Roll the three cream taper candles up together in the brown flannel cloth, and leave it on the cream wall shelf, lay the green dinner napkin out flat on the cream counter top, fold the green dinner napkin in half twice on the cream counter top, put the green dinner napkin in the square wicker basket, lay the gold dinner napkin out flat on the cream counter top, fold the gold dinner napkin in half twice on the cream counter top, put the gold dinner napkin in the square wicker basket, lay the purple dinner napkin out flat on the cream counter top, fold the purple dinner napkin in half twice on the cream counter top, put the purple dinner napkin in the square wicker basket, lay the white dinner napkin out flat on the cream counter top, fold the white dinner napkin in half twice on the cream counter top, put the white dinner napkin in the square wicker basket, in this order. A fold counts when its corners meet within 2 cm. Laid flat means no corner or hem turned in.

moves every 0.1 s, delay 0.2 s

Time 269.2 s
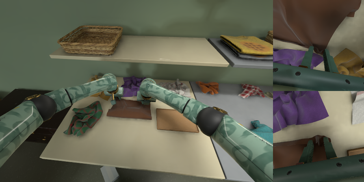C546 R514647363503595531599500490028e557582292 L463648373503595531401500511028e414578304 E506546

R499487493501493498500 L497488493503500500500
R499484491501493497500 L497485491504500500500
R499485490502492497500 L496485490503500500500
R498488490501491497505 L496486489503500499500
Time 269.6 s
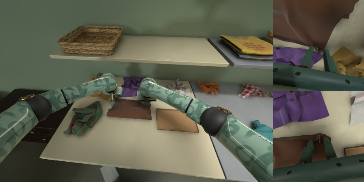C546 R514643361503595532600497497028e560581292 L462644371503594534401500510028e411577303 E506546

R497492491499490498500 L495488487501500500500
R496495492498489498505 L493491486499500500500
R495497492497487498500 L491492485498500500500
R493497491497486498505 L490493483498500500500
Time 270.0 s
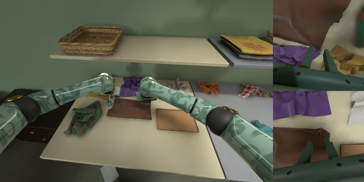C546 R512639357502594533599494511038e565581291 L460639366504593537401500510028e403576301 E506546

R491496491497486498500 L489493482498500500500
R490497491496485497504 L488493482497500500500
R489497491496484497500 L487493482
R489497491497484498505 L487493482498500501500
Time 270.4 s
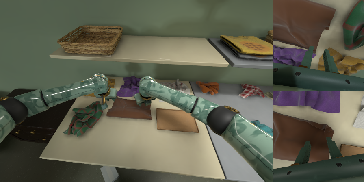C546 R509637354499596529594491532047e565580292 L455635359504594534401500510028e396574298 E506546

R488497491497484498500 L487493482498500501500
R488498491496484497505 L487493483498500500503
R487498492496484497500 L486493483497500500500
R487498492496484497505 L486491483497500501500
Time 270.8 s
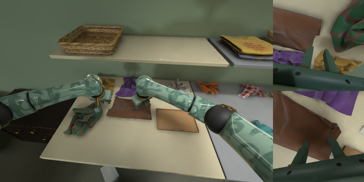C546 R504636350496597523583490554057e563579293 L449632351503595532401500510028e389571294 E506546

R487498492496484498500 L486490483497500501500
R487498492496484498504 L485490482496500500500
R487498492497484497500 L483489482496500500500
R487498492497484497505 L483489482496500500503
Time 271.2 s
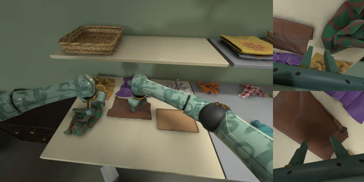C546 R498636347495599516567491574066e558578294 L443629344503596528401500510031e383568290 E506546

R487498493496484498500 L483489481496500501500
R488498494496485498505 L484489482497500501500
R489499494497486498500 L484489483497500500500
R490499494497486498505 L484489484496500500503
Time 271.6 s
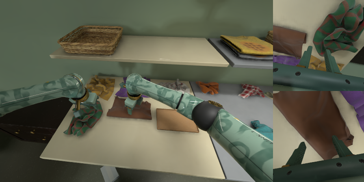C546 R492635344496599509547494588076e552577294 L436624336502597523401500510034e376563284 E506546

R492499495497487498500 L486490485496500501500
R492499496498488498504 L488492487497500501500
R494499497498489498500 L490493489497500500500
R495499497498489498505 L491494490497500500503
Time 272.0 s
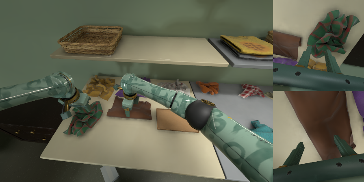C546 R489635342497600504528497596085e546575294 L429620329502598518401500510037e370559279 E506546

R497499497498491499500 L494495493
R498499498498492499500 L496497496498500500500
L498498498
hold
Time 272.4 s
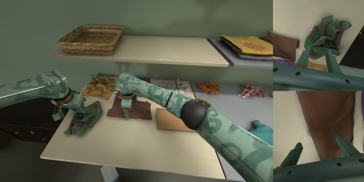C546 R487635341499600501513500599090e542574294 L426617326502599515401500510040e368556275 E506546

R500499500500500500500
hold
hold
R500503501
R499506503
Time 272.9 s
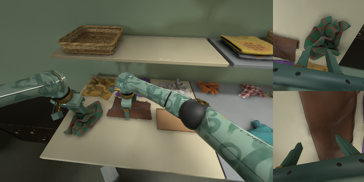C546 R486635341500600500510500599090e541574294 L425617326502599514401500510040e367556275 E506546

R498509505
R499512506500500500503
R499513505
R499513504501500500500
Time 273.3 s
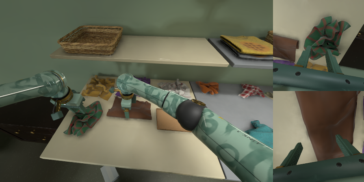C546 R486638343500600500511501599090e538574293 L425617326502599514401500510040e367556275 E506546

R499512502
R500512500
R500512499
R501511500
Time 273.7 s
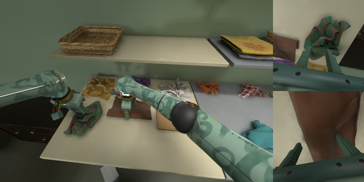C546 R485644344500600500510500599093e534575292 L425617326502599514401500510040e367556275 E506546

R501508500
R499506500
hold
hold
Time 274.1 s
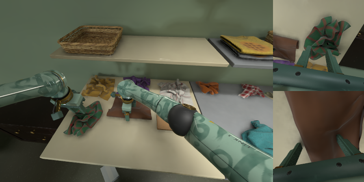C546 R486648344500600500510500599093e531576291 L425617326502599514401500510040e367556275 E506546

hold
R501500499500500500496
hold
R500500500500500500496
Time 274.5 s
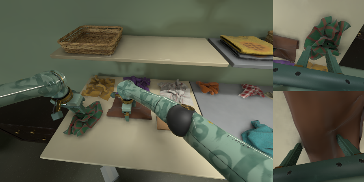C546 R485649344500600500510500599092e530576290 L425617326502599514401500510040e367556275 E506546

hold
R500499500500500500496
hold
R500499499500500500496
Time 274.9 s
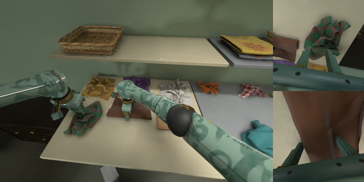C546 R486649344500600500510500599081e530576290 L425617326502599514401500510040e367556275 E506546

hold
R500500500500500500496
hold
R500500500500500500496
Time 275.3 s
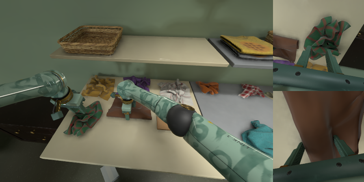C546 R486649344500600500510500599073e530576290 L425617326502599514401500510040e367556275 E506546

hold
R500499499500500500496
hold
R500500499500500500496
